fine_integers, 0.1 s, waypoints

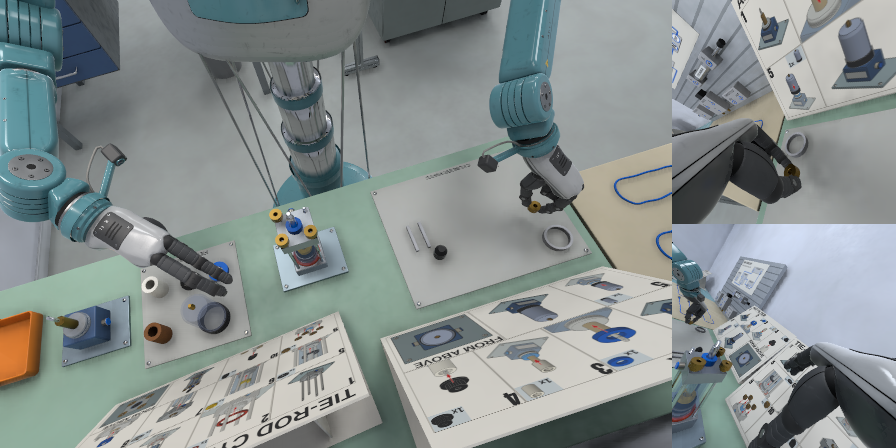R 524 -1 203, 4 47 -88, 44 78 44, 96, tips 15 -12 123, 21 106 124, 4 106 125. L 298 516 46, 0 0 -100, -42 -91 0, 6, tips 16 -31 124, 16 -58 126, 6 -44 64. Base. Camera 658 256 669, -42 -15 -90, -14 99 -10
52363,-74,20317,-6944,-28991,-7366,9600,1508,-1197,12309,2119,10569,12423,407,10622,12529,29777,51615,4575,-30622,6810,-9,581,1558,-3052,12417,1568,-5847,12561,635,-4419,6359,0,0,0

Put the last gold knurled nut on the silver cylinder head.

52412,-102,20302,-6947,-28994,-7366,9600,1501,-1190,12311,2123,10560,12426,403,10614,12531,30701,48031,5875,-29600,10650,-5,0,1626,-4512,11958,1773,-4426,12055,634,-4496,6228,-14,-17,4
